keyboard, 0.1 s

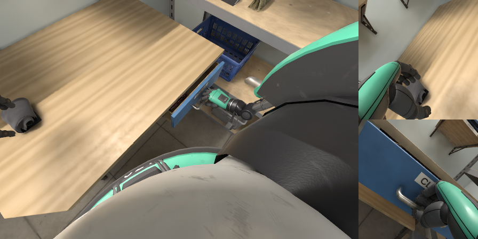R 156 602 353, -39 87 32, -68 -50 53, 0, tips 16 43 123, 23 53 124, 5 52 124, -13 56 121, -27 59 109. L -421 340 136, -5 99 14, 35 15 -93, 62, tips 15 -9 125, 21 -86 126, 4 -86 126, -13 -86 122, -28 -88 109. Base. Head -30 62. Camera 1295, 5 92 39, 100 -5 0

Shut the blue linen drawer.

R> a4 w3
